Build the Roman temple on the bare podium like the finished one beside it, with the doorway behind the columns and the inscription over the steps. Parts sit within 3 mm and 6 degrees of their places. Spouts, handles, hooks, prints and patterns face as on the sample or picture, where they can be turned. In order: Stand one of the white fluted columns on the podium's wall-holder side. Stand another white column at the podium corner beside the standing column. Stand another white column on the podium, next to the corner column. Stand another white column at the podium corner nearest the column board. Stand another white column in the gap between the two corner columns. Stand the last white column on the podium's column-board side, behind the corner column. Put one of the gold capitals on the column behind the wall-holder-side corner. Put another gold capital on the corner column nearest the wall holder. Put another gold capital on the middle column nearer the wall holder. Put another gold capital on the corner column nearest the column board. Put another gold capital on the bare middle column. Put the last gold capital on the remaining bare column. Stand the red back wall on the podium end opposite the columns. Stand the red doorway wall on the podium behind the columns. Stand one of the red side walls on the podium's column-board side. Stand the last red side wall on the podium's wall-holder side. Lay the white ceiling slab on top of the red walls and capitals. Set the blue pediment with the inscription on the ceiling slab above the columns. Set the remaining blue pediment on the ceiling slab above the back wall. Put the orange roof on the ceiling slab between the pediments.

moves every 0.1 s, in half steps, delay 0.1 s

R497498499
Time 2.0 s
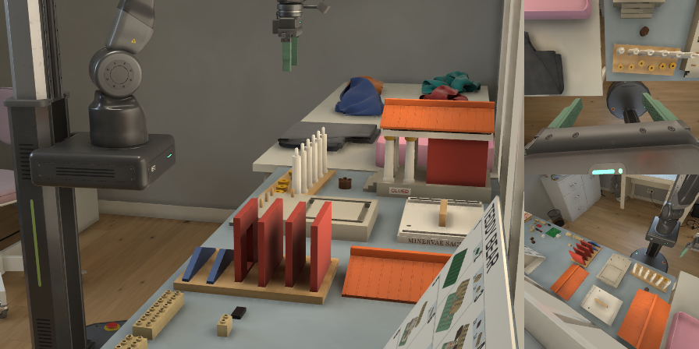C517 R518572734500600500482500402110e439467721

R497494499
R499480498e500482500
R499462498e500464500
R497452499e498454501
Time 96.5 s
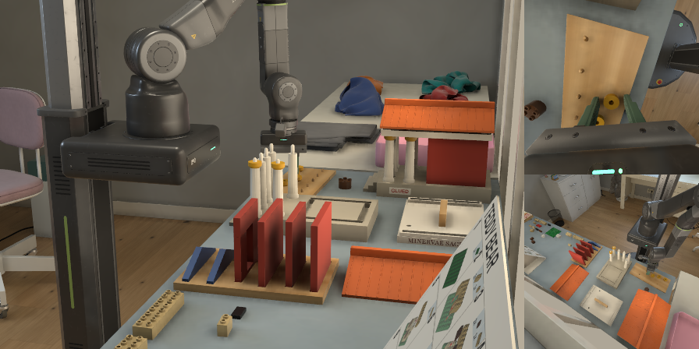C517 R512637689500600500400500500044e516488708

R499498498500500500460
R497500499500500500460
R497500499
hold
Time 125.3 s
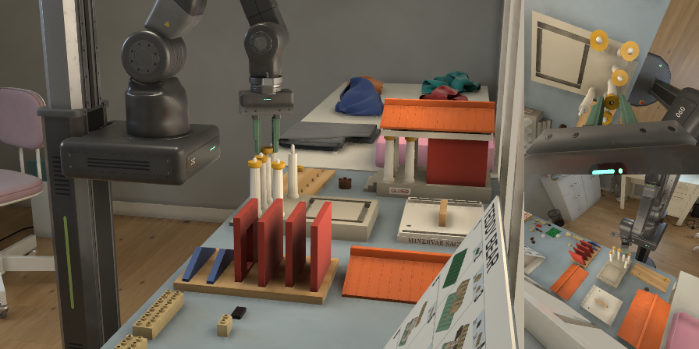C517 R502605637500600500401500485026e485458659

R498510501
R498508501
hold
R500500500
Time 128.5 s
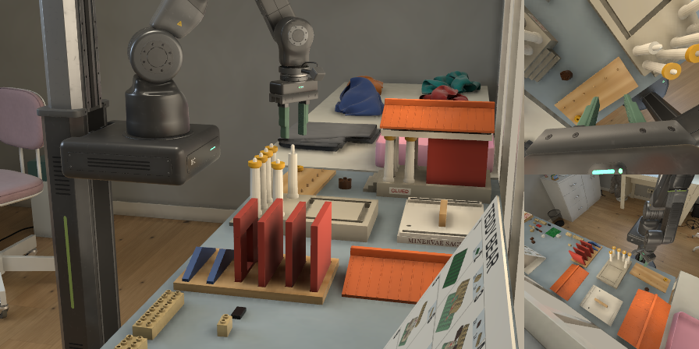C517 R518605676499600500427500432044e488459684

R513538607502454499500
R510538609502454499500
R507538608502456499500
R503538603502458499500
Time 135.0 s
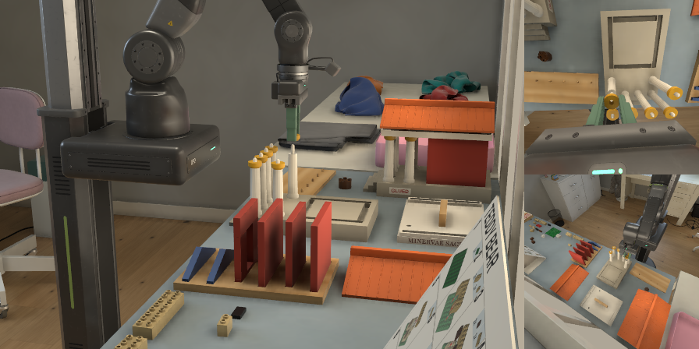C517 R517599645500600500480500402025e483456665

R497502499
R497506499
R497510499502500499500
R497510499
R497510499
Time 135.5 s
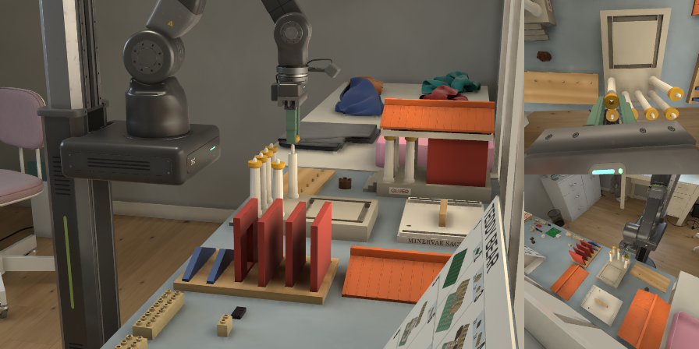C517 R517600645500600500480500402025e485457665

R498510501
R498512501
R498512501
R498510501
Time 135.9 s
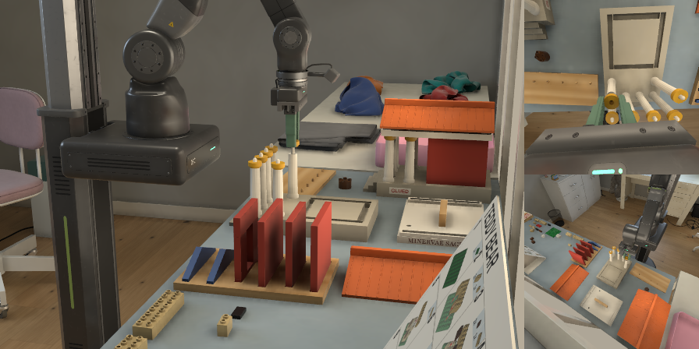C517 R516603645500600501480501402025e487458664

R500510500
R498510501
R498512501
R498512501
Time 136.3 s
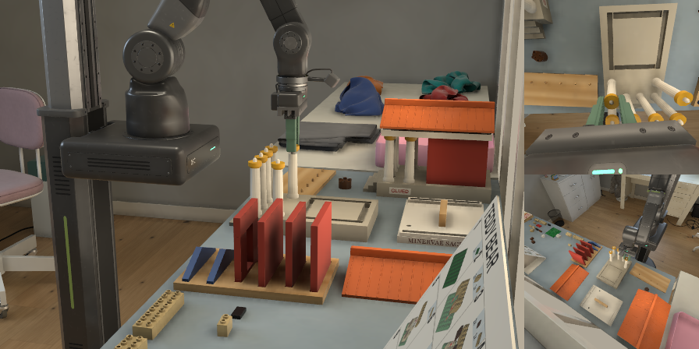C517 R517605645500600501480501402025e490460664

hold
hold
R498500501
hold
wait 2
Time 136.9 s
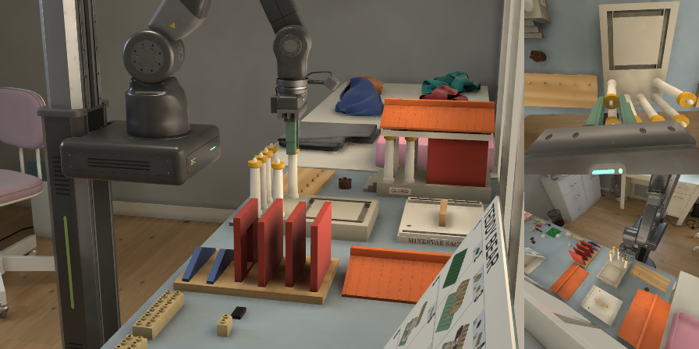C517 R516606645500600500480501402025e492461664

hold
hold
hold
hold
R498500501500500500514
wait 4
R500498500
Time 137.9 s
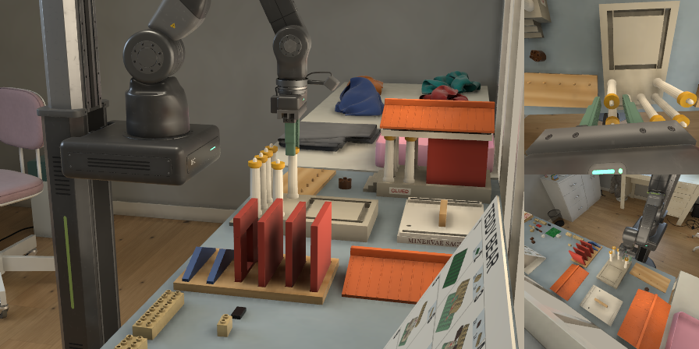C517 R516607645500600500480501402039e492461664

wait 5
R498500501
hold
hold
R498488501
R497472499
R497452493
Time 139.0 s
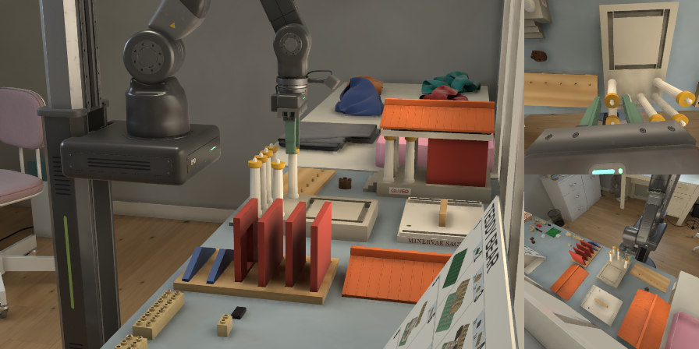C517 R517605645500600501480501402039e491460664

R497442484500502500500
R499450461500518500500
R498466435500534500497
R497484412500546500500
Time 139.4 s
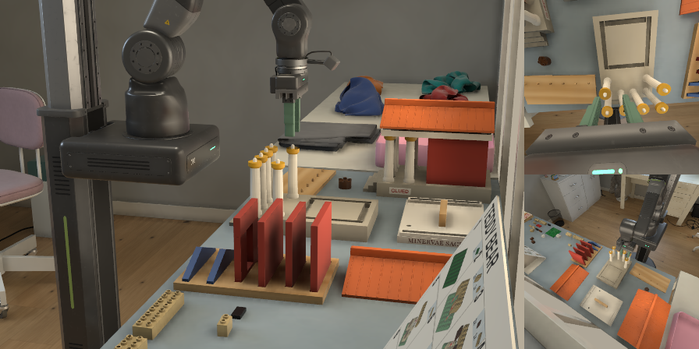C517 R516594639500600501472501404039e479455664

R499494396498552501500
R498498390498554501500
R496498389498554501500
R496498389498552501500
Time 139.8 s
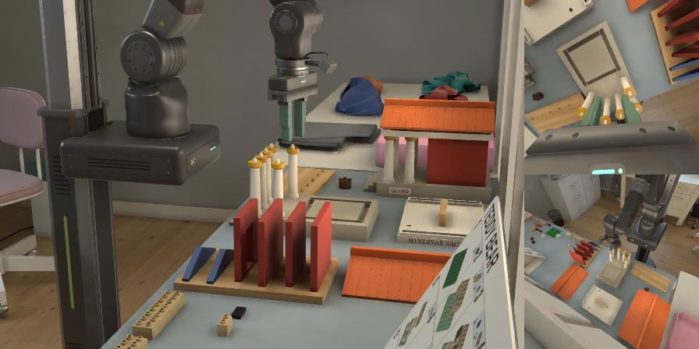C517 R516593617500600501438501421036e479456653

R497498390498552501500
R497500390498554501500
R497500390498554501497
R498498390498554501500
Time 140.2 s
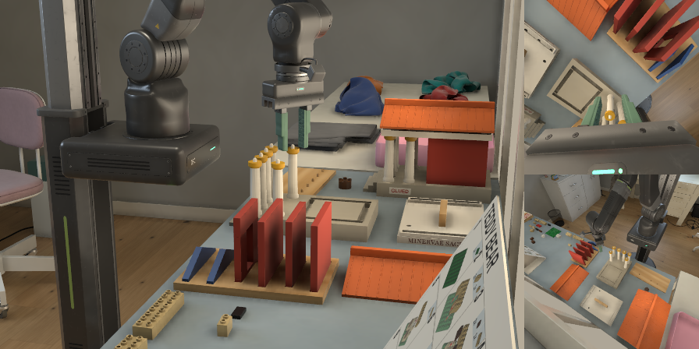C517 R515593593500600500413500452036e481460640

R497496392500554500495
R497498392499552498500
R497498392497552499500
R497498397498552501500
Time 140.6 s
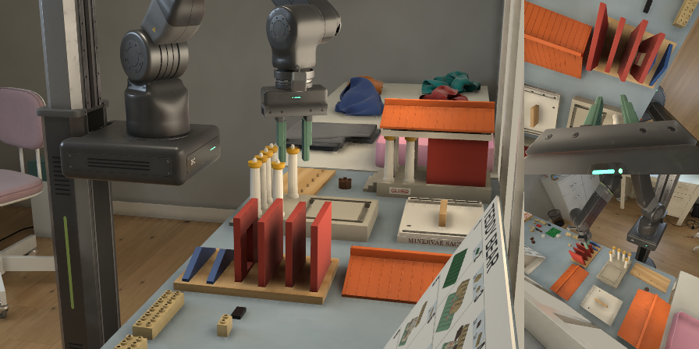C517 R515593569500600501401500489031e483466627

R497502406498548501500
R497520427498538501500
R498534451500526500500
R498536475
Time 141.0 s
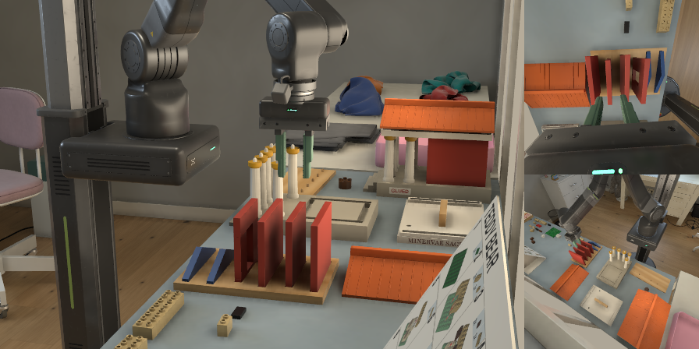C517 R514596551499600500402499521031e485474615

R499528492
R498514501497500499500
R499504503
hold
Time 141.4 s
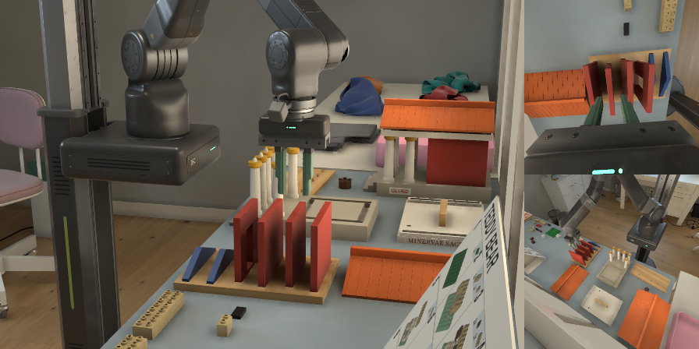C517 R514601548500600500403500524031e487479610

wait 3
R498496505
hold
R500498504
hold
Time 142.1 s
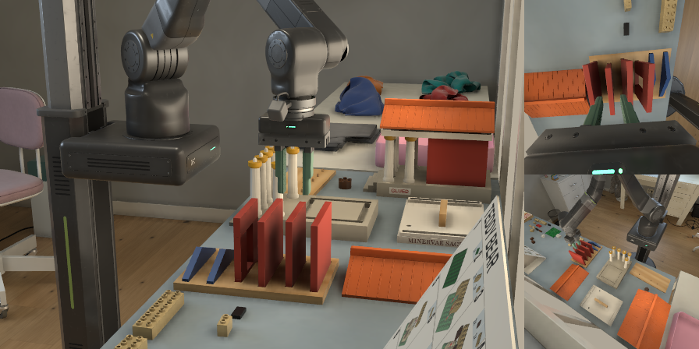C517 R514600548500600500403500524031e486478611

hold
R501508502
R503518503
R504534505500502500500
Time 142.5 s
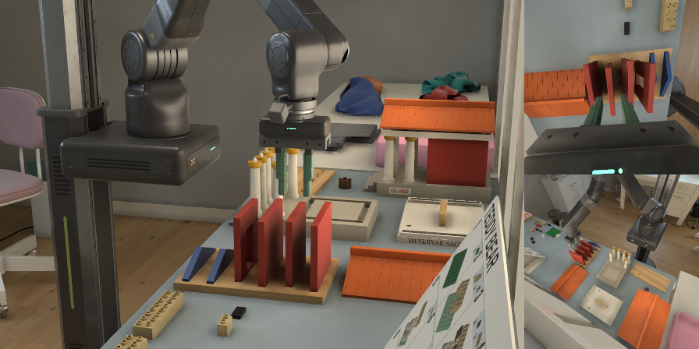C517 R515602549500600500403500524031e487479610

R502544504
R499548503
R499542503
R497532503
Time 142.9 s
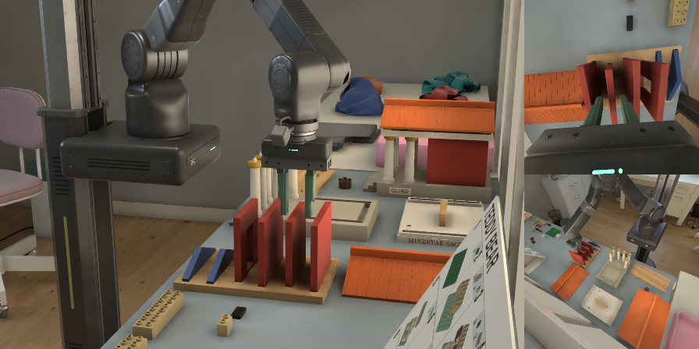C517 R515611549500600500403500525031e490484607

R499520503
hold
hold
R499498503500500500469
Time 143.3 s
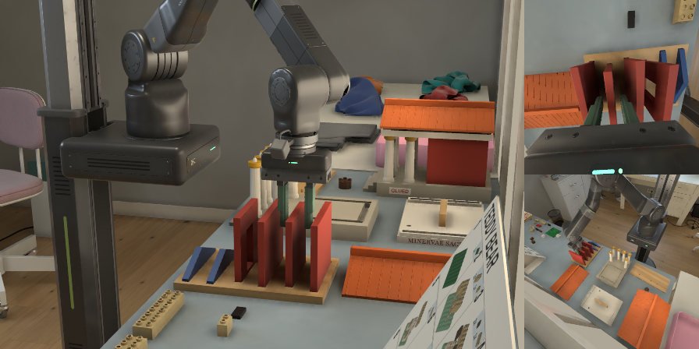C517 R515615549500600500403500525031e491487605

hold
hold
hold
hold
hold
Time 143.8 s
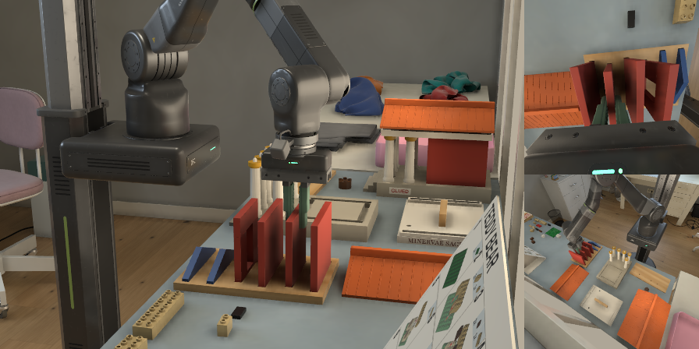C517 R515616549500600500403500525011e492487605

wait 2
R498482501
R499464503
R501440506
R506422515
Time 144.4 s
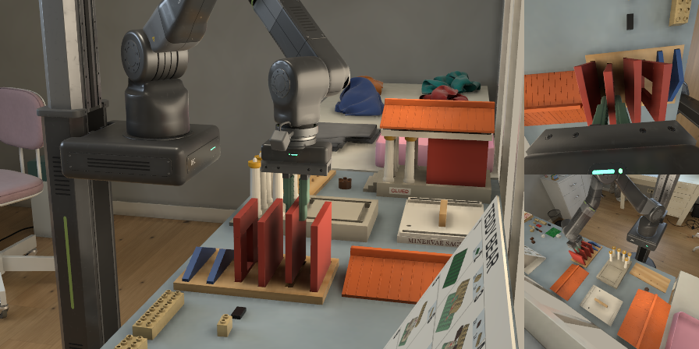C517 R515611549500600500403500525011e490485606

R516408532
R524406551
R530408561
R533416566
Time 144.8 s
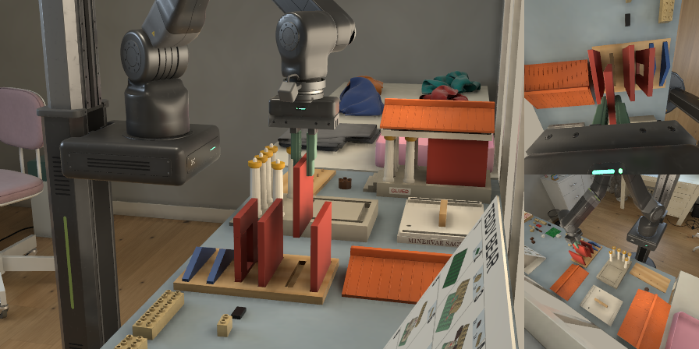C517 R519592557500600500403500525011e486474617

R539440577
R547468589
R552492595
R552508600
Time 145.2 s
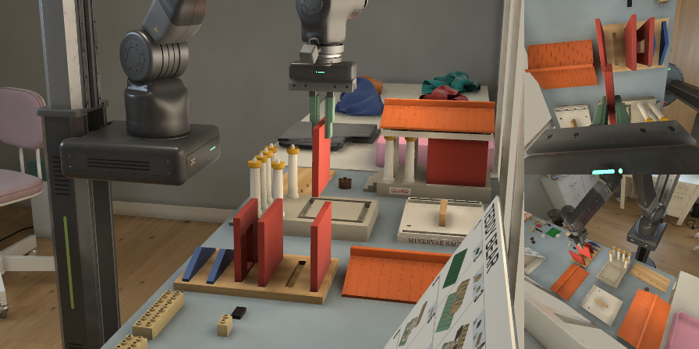C517 R529581573500600500403500525011e485466630

R550522601
R551530598
R550534596
R550536596
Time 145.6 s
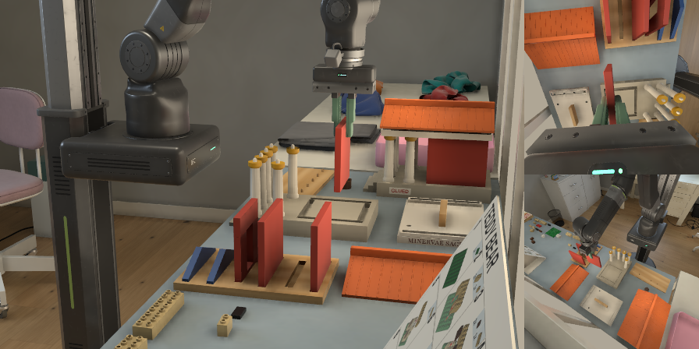C517 R540587594499600500403499525011e490465640

R549536594
R545540590
R534550570499502498500
R522558547
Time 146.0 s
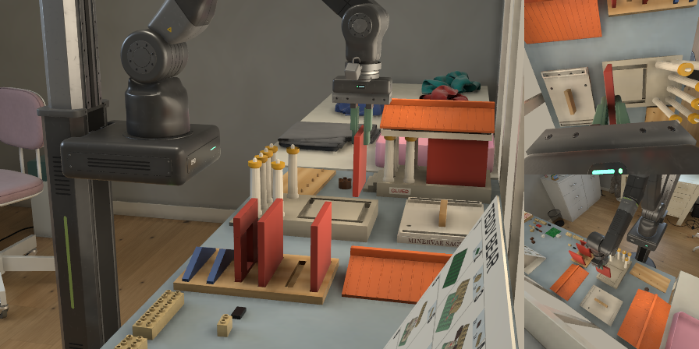C517 R550596613500600500403500525011e499467648

R510550524
R503534507
R498516501
hold
